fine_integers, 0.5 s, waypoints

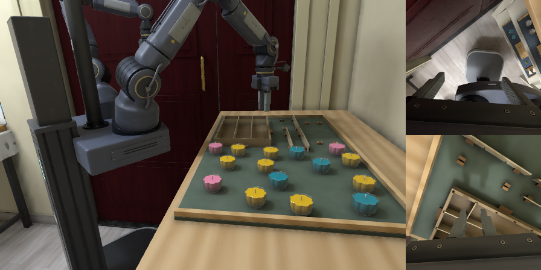R 510 -318 934, 0 0 -100, -30 -96 0, 26. L 308 163 1097, 0 0 -100, 0 -100 0, 110. Base. Camera -286 -938 1166, 59 74 -32, 77 -63 -5
51029,-31774,93410,-31019,4696,59,2642,30774,16281,109657,-31411,0,25,11000,0,0,0

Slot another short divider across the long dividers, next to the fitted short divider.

56772,-38662,91913,-30618,-6820,34,2642,30768,16284,109654,-31408,1,14,11000,-2,7,2
